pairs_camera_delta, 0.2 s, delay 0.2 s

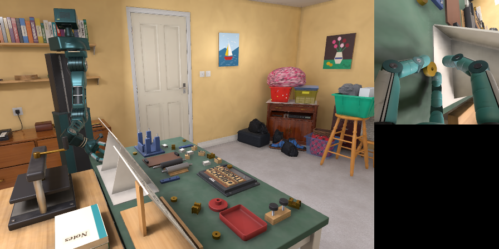R -435 177 1292, 90 44 -4, 6 -21 -98, 26, tips 0 -21 153, 17 10 152, -20 11 153. Base. Camera 526, -3 -97 -26

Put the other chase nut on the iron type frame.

position x=-16 y=+0 z=+22 rotation rx=+0.0 ry=+0.0 rz=-0.1 grip=-17 thumb thumb_x=+0 thumb_y=+6 thumb_z=-3 index index_x=-4 index_y=-3 index_z=-3 middle middle_x=+8 middle_y=-5 middle_z=-4 | base forward=+0 left=+0 turn_left=+0.0
